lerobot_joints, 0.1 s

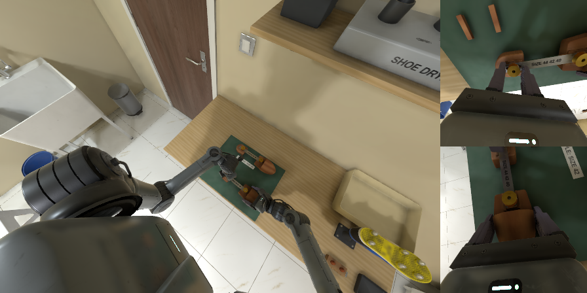R joints 43 24 -89 71 -37 6 -157, 388 11 29, -10 66 -74, 99 16 0, 81. L joints -4 -1 1 94 -71 -91 -121, 359 173 58, 0 0 -100, -19 -98 0, 34. Torso joints 593. Base. Camera 198 46 903, 26 32 -91, 77 -64 0
{"right_j1.pos": 43.4, "right_j2.pos": 24.2, "right_j3.pos": -89.0, "right_j4.pos": 70.9, "right_j5.pos": -37.3, "right_j6.pos": 6.1, "right_j7.pos": -157.4, "right_grip.pos": 86, "left_j1.pos": -3.7, "left_j2.pos": -0.8, "left_j3.pos": 1.0, "left_j4.pos": 94.1, "left_j5.pos": -71.2, "left_j6.pos": -90.6, "left_j7.pos": -120.7, "left_grip.pos": 37, "t1.pos": 592.8, "forward.pos": 0.0, "left.pos": 0.0, "turn_left.pos": 0.0}

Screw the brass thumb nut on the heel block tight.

{"right_j1.pos": 43.3, "right_j2.pos": 24.3, "right_j3.pos": -88.9, "right_j4.pos": 71.0, "right_j5.pos": -37.1, "right_j6.pos": 6.1, "right_j7.pos": -157.3, "right_grip.pos": 76, "left_j1.pos": -5.2, "left_j2.pos": -0.8, "left_j3.pos": 0.2, "left_j4.pos": 95.7, "left_j5.pos": -63.2, "left_j6.pos": -90.8, "left_j7.pos": -110.4, "left_grip.pos": 37, "t1.pos": 592.9, "forward.pos": 0.0, "left.pos": 0.1, "turn_left.pos": 0.0}
